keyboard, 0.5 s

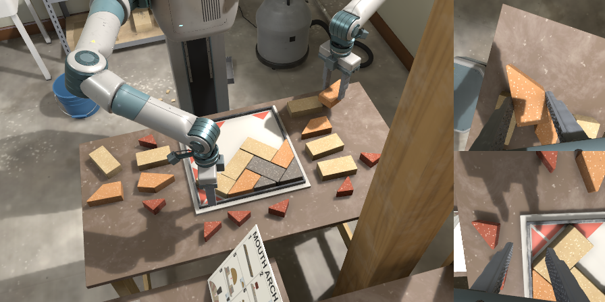R -108 1080 704, 0 100 1, -6 -1 100, 55. L 296 1060 1082, 1 100 0, 64 -1 -77, 55. Base. Camera 1980, -5 78 62, 100 6 0

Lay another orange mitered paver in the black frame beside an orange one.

R> a7 f4 s62 q32 L> a111 s75 q10 x10
